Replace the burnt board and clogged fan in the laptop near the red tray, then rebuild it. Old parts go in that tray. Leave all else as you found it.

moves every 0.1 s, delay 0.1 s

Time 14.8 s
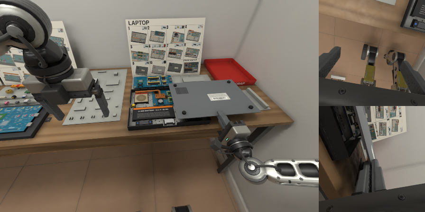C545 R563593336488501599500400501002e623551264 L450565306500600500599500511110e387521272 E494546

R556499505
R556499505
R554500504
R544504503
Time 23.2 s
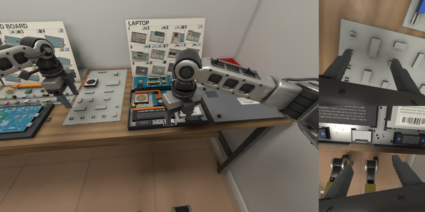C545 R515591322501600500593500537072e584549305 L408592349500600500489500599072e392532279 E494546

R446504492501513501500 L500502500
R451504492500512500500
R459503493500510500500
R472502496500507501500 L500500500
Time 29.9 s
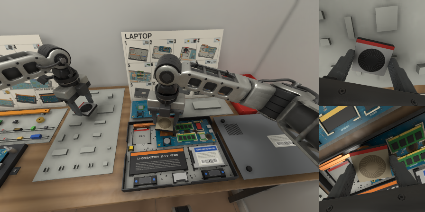C545 R509593323499600500599501485063e576552307 L426594339499600500525500597063e391533277 E494546

R554500517500517500500 L532500486499519500500
R554500516500516500500 L532500486499519499500
R554500517500516500500 L532500486500519499500
R553500517500517499500 L532500486500519500500
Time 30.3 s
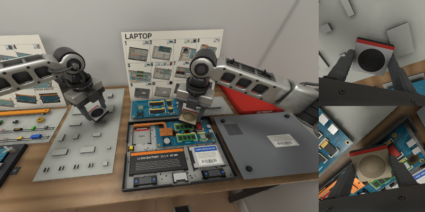C545 R532593331499600500592501461063e594550300 L440594333500600500552500586063e393534279 E494546

R553500517500517499500 L532500486500519500500
R554500517500517500500 L532500486500519500500
R554499517500516500500e523489481 L532500485500519500500
R554499517500516499500 L531500485499519500500
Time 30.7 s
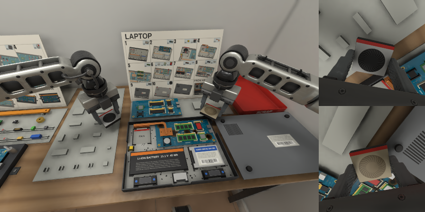C545 R556593338499600500579500438063e607547291 L454594327499600500574500567063e397534282 E494546

R553499518501517500500 L531500486499519500500e515498512
R553500517500517500500 L532500486500519500500e517497513
R554500517500516500500 L532499486500519499500
R554499517500516499500 L531500486500519499500
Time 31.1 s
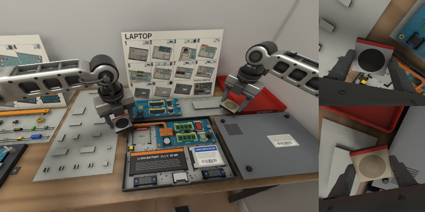C545 R579593346499600499561500421063e614543284 L468593321499600500590501543063e403534288 E494546

R554499517501517499500 L531500486500519500500
R554500517501517499500 L531501486500518500500
R554500517500516499500 L525506489500514500500
R552499517500516500500e494493510 L517512492500510500500
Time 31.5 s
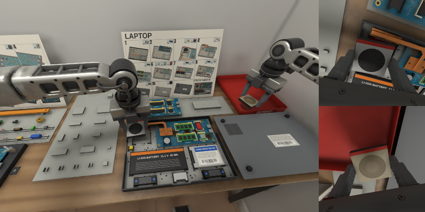C545 R602593354500600500540500408063e616542282 L481594315500600500598500517063e412534293 E494546

R550499517500516500500 L508513496
R547499516501515499500 L503510499500502499500
R536500513501511499500 L500506500
R524499509500507499500
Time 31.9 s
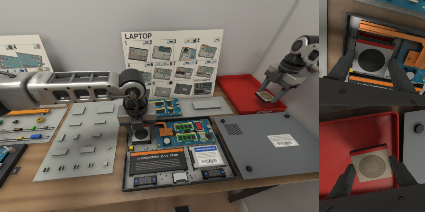C545 R623593360499600500518500402063e611540288 L485599314500600500599500510063e415537294 E494546

R513499505500504499500 L500500500
R507500503500502499500
R503500502
R501500501
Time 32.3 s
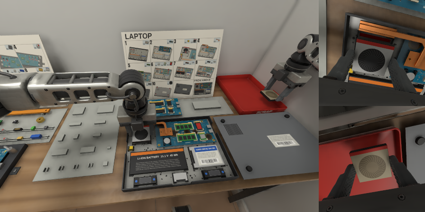C545 R629593362500600500512500401063e607538294 L484599314500600500599500510063e415537294 E494546

hold
hold
hold
R500508500500501500500
R500518500
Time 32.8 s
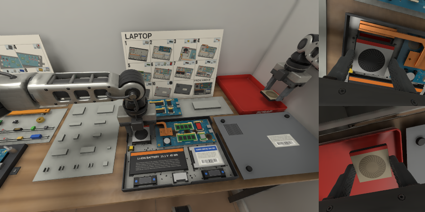C545 R629593362500600500512500401063e606538294 L485599314500600500599500510063e415537294 E494546

R500525500
R500525501
R500517500
R500508500
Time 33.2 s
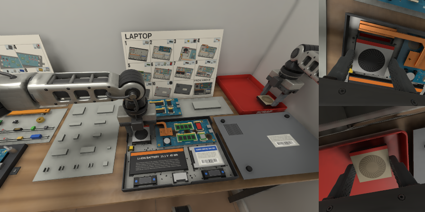C545 R629602362500600500511500401063e604541295 L485599314500600500599500510063e415537294 E494546

hold
hold
hold
R500500500500500500510
R500500500500500500507
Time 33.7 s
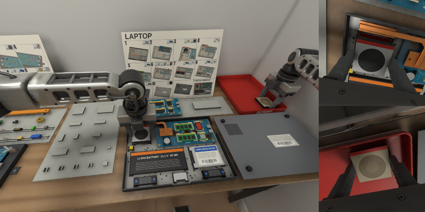C545 R629604362500600500511500401063e604542296 L485599314500600500599500510063e415537294 E494546

hold
hold
R500495500
R500487500
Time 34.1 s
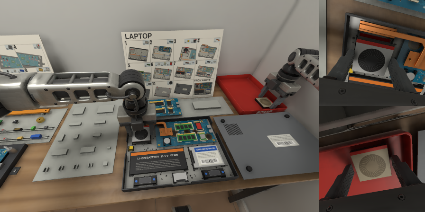C545 R629604362500600500511500401070e603542296 L485599314500600500599500510063e415537294 E494546

R500479500
R500473500
R500476500
R500486500
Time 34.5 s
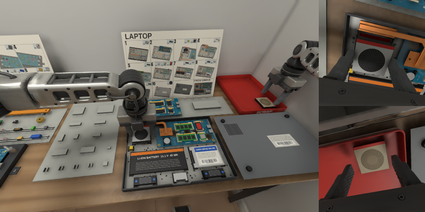C545 R629596363500600500511500401070e606539294 L484599314500600500599500510063e415537294 E494546

R500495500
hold
hold
L499505502500500501500
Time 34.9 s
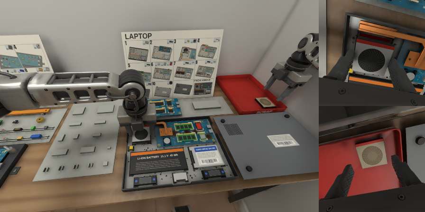C545 R629592363500600500511500401070e606538294 L485599314500600500599500510063e415537294 E494546

L498509503
L499510502
L500507501
L500504500
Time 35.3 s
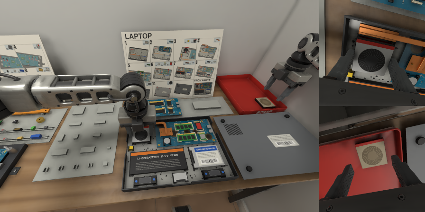C545 R629592363500600500511500401070e606538294 L484602315499600500599501511063e416539294 E494546

L500503500
hold
hold
L500500500500500500510
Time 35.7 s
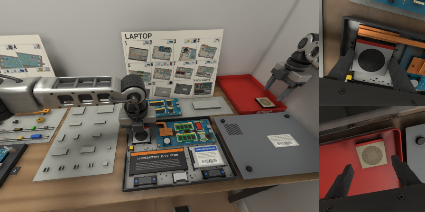C545 R629592363500600500511500401070e606538294 L484603315500600500599500510063e416539294 E494546

L500500500500500500507
hold
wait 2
L500499500
hold
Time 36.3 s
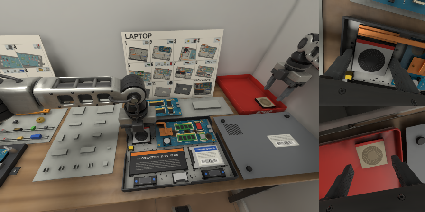C545 R629592363500600500511500401070e606538294 L484603315500600500599500510070e416539294 E494546

hold
hold
L500492500
L503484500500500500481
L512483502
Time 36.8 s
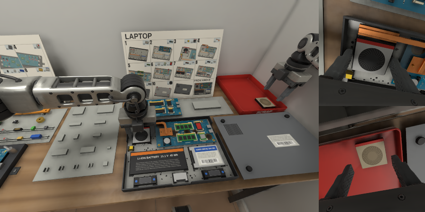C545 R629592363500600500511500401070e606538294 L484602315500600500599500510070e416538294 E494546

L524488504
L537494506
L545499507
L540502507
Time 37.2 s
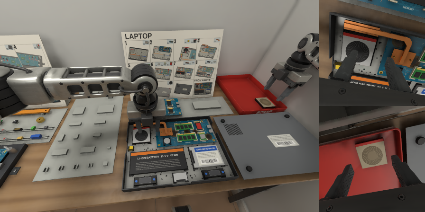C545 R629592363500600500511500401070e606538294 L494596316499600500599501510051e425536298 E494546

L529504505
L516506503
L507508501
L501506500
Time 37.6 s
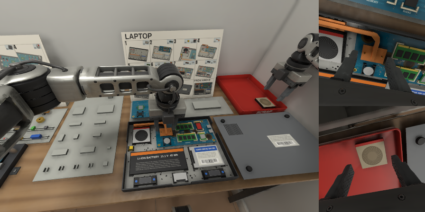C545 R629592363500600500511500401070e606538294 L507598319499600500599501510051e438537301 E494546

L500503500
hold
hold
hold
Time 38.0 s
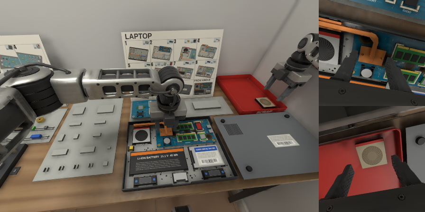C545 R629592363500600500511500401070e606538294 L507600319499600500599501510051e438538301 E494546

L500505500
L500510501
L500510501
L500506500
hold
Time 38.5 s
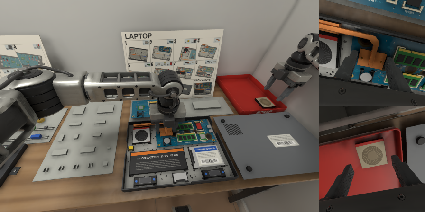C545 R629592363500600500511500401070e606538294 L507603319499600500599501510051e438540300 E494546

hold
L500500500500500500491
hold
hold
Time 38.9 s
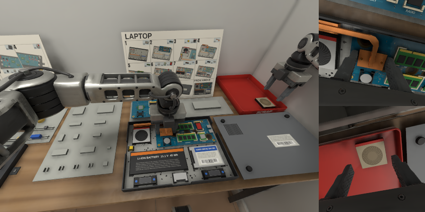C545 R629592363500600500511500401070e606538294 L507603319500600500599500510047e438540300 E494546

hold
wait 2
R493500496501496499460 L500491500
R484500492502492499460 L499482500
R475500486502487499469e524505471 L496475499
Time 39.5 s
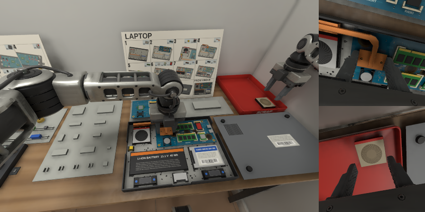C545 R627592361501600501515501401040e608539292 L507601319500600500599500510048e438540300 E494546

R467501482502484498500e523502472 L490474497
R463501480502482498500e520499472 L476482494
R463501480502481498500e515500477 L462492490
R463501480502481498500e512499480 L452497487
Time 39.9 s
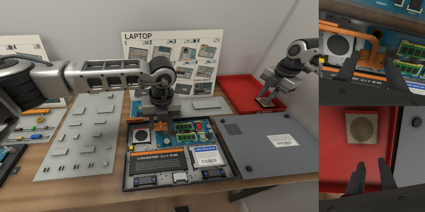C545 R613592354503600505539503408025e618540281 L500592317500600500599500510048e432535300 E494546

R463500480503481499500 L448498486
R463500480502481499500 L446498485
R463501481502481498500 L445498485
R463501481503481498500 L445498485
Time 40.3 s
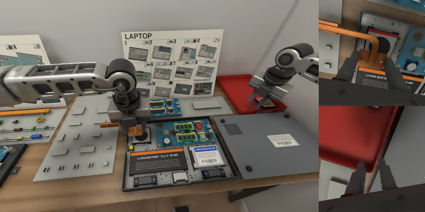C545 R597593345504599510563505423025e622539273 L478591311500600500599500510048e411534293 E494546

R463501480503481498500 L445498486
R463501480502481498500 L448497486
R463501481502482498500 L452498487499499500500
R463501481502482498500 L463499490
